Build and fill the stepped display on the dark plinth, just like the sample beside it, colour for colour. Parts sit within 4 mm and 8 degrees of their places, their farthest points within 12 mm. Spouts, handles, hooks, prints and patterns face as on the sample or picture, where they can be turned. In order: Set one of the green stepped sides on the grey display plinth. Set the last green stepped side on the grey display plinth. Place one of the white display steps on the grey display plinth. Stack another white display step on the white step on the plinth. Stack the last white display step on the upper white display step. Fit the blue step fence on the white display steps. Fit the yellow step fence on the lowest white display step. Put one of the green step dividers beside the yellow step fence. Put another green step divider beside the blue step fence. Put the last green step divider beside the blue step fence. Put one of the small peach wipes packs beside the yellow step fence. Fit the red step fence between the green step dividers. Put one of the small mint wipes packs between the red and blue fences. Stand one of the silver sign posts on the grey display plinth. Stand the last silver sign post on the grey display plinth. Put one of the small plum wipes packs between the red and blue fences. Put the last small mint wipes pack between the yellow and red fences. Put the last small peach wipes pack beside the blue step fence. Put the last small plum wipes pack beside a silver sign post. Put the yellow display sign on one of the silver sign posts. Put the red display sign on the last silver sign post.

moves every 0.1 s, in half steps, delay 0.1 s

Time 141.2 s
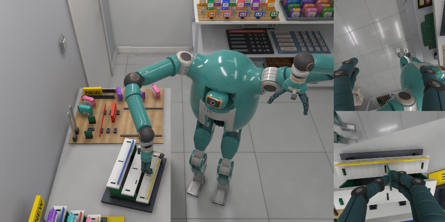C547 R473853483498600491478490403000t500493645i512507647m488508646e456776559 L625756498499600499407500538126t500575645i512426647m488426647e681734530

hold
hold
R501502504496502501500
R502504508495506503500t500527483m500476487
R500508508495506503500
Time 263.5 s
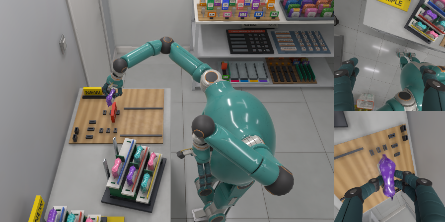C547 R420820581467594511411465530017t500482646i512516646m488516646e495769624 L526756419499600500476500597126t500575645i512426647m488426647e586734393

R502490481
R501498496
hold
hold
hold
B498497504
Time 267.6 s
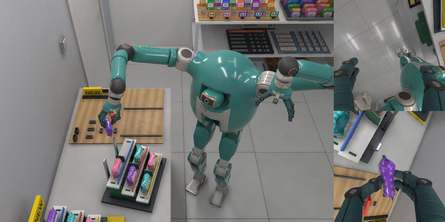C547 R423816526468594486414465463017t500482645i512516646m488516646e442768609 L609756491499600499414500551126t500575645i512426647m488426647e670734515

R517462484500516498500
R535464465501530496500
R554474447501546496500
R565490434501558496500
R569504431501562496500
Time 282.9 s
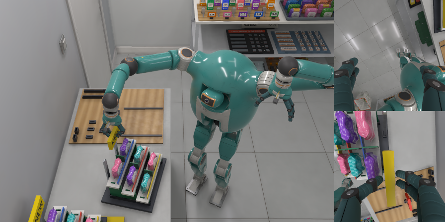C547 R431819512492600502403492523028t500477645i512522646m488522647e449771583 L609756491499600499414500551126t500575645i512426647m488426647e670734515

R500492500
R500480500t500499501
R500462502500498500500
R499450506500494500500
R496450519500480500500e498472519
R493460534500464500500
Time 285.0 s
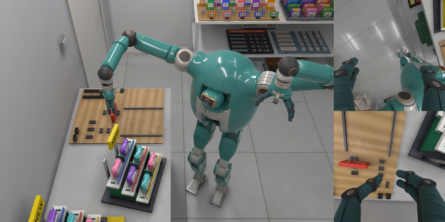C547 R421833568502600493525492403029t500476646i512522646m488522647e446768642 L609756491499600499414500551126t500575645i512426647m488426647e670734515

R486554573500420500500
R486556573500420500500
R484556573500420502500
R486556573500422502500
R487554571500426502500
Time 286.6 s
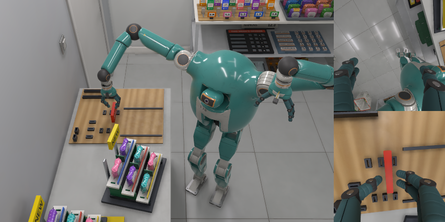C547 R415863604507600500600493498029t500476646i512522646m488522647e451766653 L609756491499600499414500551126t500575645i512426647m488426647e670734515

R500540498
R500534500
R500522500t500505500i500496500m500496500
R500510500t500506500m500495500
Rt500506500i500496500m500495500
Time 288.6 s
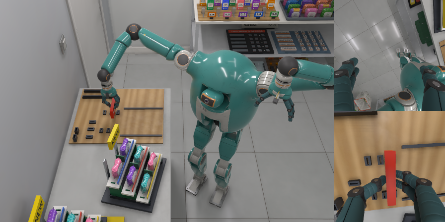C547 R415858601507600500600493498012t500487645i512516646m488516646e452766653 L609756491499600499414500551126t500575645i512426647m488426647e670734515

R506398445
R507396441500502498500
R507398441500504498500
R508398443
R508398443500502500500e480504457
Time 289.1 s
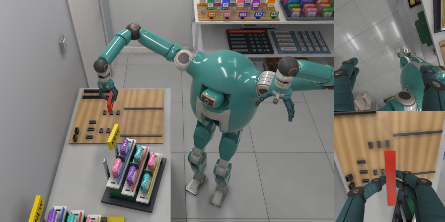C547 R417830586507600500600493496012t500487645i512516646m488516646e450765650 L609756491499600499414500551126t500575645i512426647m488426647e670734515

R507396441500502500500e478502446
R507398441500502500500e478500437
R507408447e481496433
R506420454500502500500
R505442466500502500500
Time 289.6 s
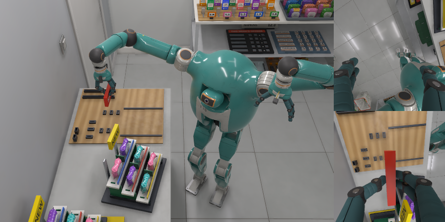C547 R418803570507600499600493494012t500487645i512516646m488516646e445765636 L609756491499600499414500551126t500575645i512426647m488426647e670734515

R504464481
R500484492
hold
R500500500
hold
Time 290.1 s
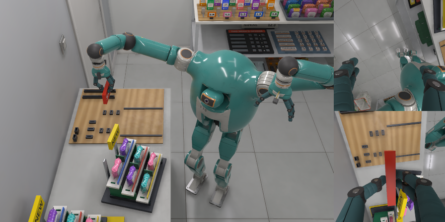C547 R419794565507600499600493493012t500487645i512516646m488516646e444764628 L609756491499600499414500551126t500575645i512426647m488426647e670734515

B501501500
B508504503
B520510507
B533517512
B544523516
R500500490502500500500t500528484i500475488 B549526517
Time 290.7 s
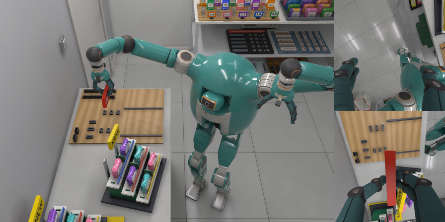C547 R419793554507600499600493495012t500487645i512516646m488516646e443764617 L610755485499600499413500550126t500575645i512426647m488426647e671734508

R501498496 B548525517
B541522515
B531517512
B518510507
hold
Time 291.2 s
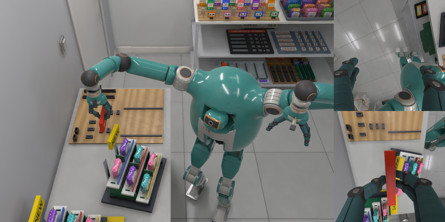C547 R421794516507600500600493500012t500487645i512516646m488515646e440764581 L616756457499600500410499544126t500575645i512426647m488426647e675734487

hold
hold
hold
hold
hold
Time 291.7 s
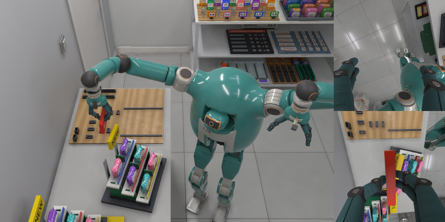C547 R421793516507600500600493501012t500487645i512516646m488515646e441764580 L616755458499600499410500544126t500575645i512426647m488426647e675734486

hold
hold
hold
hold
R503500485500502500500
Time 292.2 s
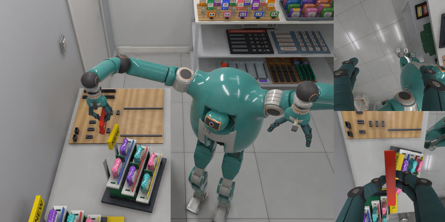C547 R421793515507600500600493501012t500487645i512516646m488515646e441764579 L616756457499600499410500544126t500575645i512426647m488426647e675734486

R506500470500506500500
R511502446500510500500
R515504423500514500500e504496434
R519506401500518502500t500527485m500474487e510490416
R521506393500520502500e517494404
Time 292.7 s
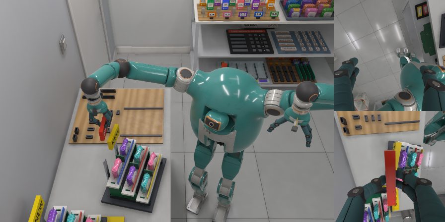C547 R423794503507600499600493494012t500487645i512516646m488515646e441764569 L616756457499600499410500544126t500575645i512426647m488426647e675734486

R519514401500518502500e519502410
R517520418500516502500e520504426
R510536442500510500500
R507544466498506500500
R503552485
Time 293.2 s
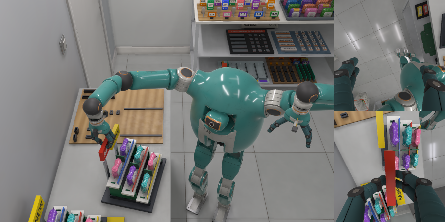C547 R428799479506600499598494479012t500487645i512516646m488515646e445765547 L616756457499600499410500544126t500575645i512426647m488426647e675734486

R499548496
R498536500
R500522502
R500508500
hold
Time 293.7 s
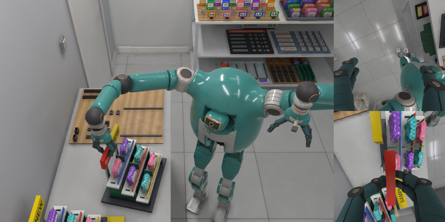C547 R428810477506600499597494477012t500487645i512516646m488515646e444770548 L616756457499600499410500544126t500575645i512426647m488426647e675734486

R500500500
hold
hold
R494500501
R488500503500498498500
R482502504
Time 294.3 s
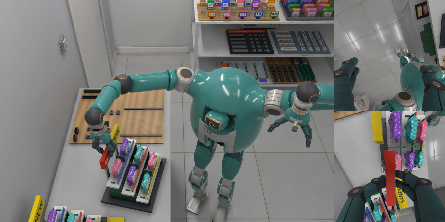C547 R427811478506600499597494478012t500487645i512516646m488515646e444770548 L616756457499600499410500544126t500575645i512426647m488426647e675734486

R480502502500498498500
R482504502500498498500
R488508501500498498500
R494510499
R498510500
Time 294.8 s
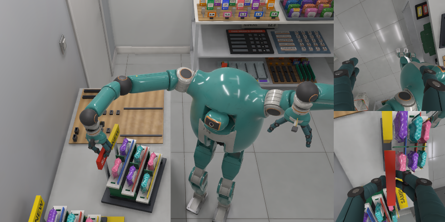C547 R423812478508600499598492480012t500487645i512516646m488515646e444771547 L616756457499600499410500544126t500575645i512426647m488426647e675734486

R500514500
R500518500
R500520500
R500522500
R500518500
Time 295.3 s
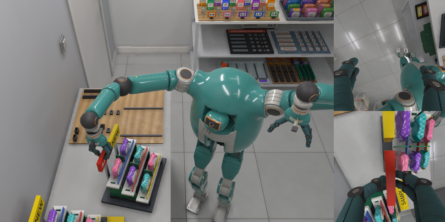C547 R423817478508600499598492480012t500487645i512516646m488515646e443773548 L616756457499600499410500544126t500575645i512426647m488426647e675734486

R500512500
R500506500
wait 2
Rt500521489i500481491m500480491
Rt500507497i500493498m500493498
Rt500499500i500501500m500501500
Rt500498500i500502500m500502500
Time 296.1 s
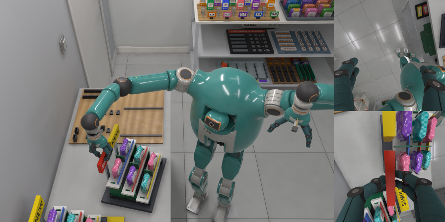C547 R423819478508600498598492480013t500486645i512516646m488515646e443774548 L616756457499600499410500544126t500575645i512426647m488426647e675734486

Rt500498500i500503500m500503500
Rt500497500i500504500m500504500
Rt500490500i500509500m500508500
Rt500491500i500506500m500506500
Rt500494500i500503500
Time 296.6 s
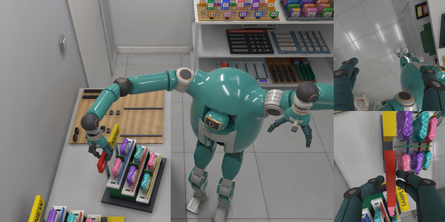C547 R423820478508600499598492480028t500478645i512523646m488522647e443774548 L616756457499600499410500544126t500575645i512426647m488426647e675734486

hold
R500498500 L500500500
R500490500
R498478502
R496464511500502500500
R490454527502506500500t500495500i500504500m500504500e500472516
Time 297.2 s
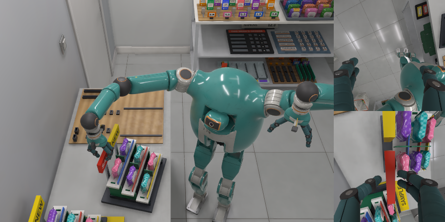C547 R423817478508600498598492480033t500475645i512525646m488525647e443773548 L616756457499600499410500544126t500575645i512426647m488426647e675734486

R477454552500512500500t500487500i500513500m500513500
R464464578500518500500t500480500i500520500m500520500
R456478598500522500500t500476500i500524500m500524500
R451492609500526500500
R449496612500526498500
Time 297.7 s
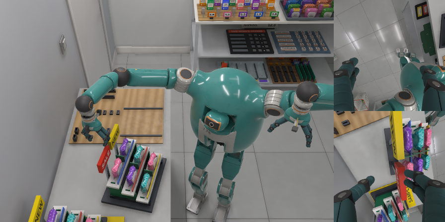C547 R415807495507600498594492467071t500455646i512543647m488543647e440768562 L616755457499600499410500544126t500575645i512426647m488426647e675734486

R449498612502526498500
R449498612502526500500
R451496611500526500500
R454496605500524500500
R459498591500522500500
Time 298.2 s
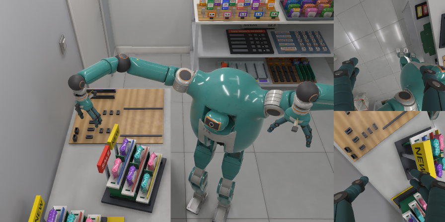C547 R401806526507600496583492444090t500446646i512552646m488552647e441766586 L616756457499600499410500544126t500575645i512426647m488426647e675734486

R471500564500516500500
R482500539502510500500
R492500518
hold
R500500500
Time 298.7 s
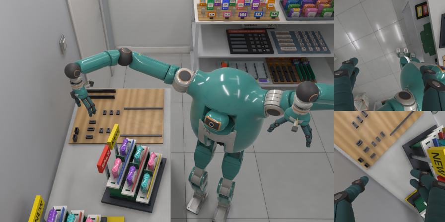C547 R394805542507600495574492434090t500446646i512552646m488552647e443765595 L616756457499600499410500544126t500575645i512426647m488426647e675734486

hold
hold
hold
hold
hold
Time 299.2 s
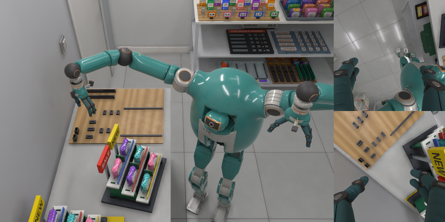C547 R394805542507600495575492434090t500446646i512552646m488552647e443765595 L616756457499600499410500544126t500575645i512426647m488426647e675734486

hold
hold
hold
hold
hold
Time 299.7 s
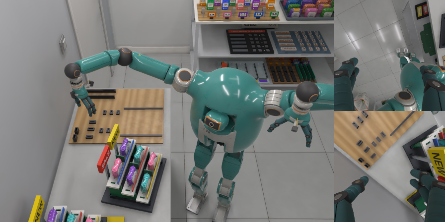C547 R394805542507600495575492434090t500446646i512552646m488552647e443765595 L616756457499600499410500544126t500575645i512426647m488426647e675734486

done
